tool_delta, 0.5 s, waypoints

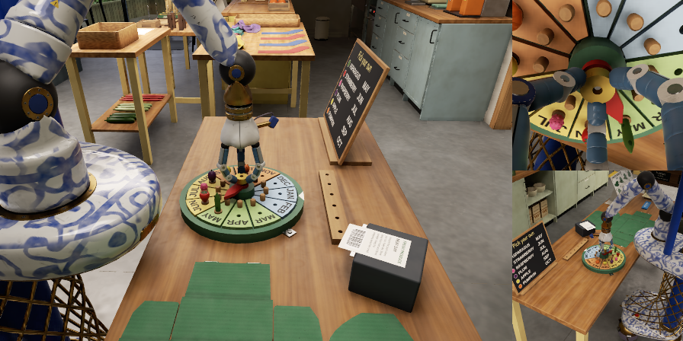R -36 448 757, 1 100 0, 4 0 -100, 23, tips 0 -20 146, 17 10 146, -17 9 146. Base. Camera 527, 0 50 87, 100 0 0

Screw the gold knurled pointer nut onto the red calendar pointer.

R500501500500500625485t500515493i483491490m517489491 B500500500
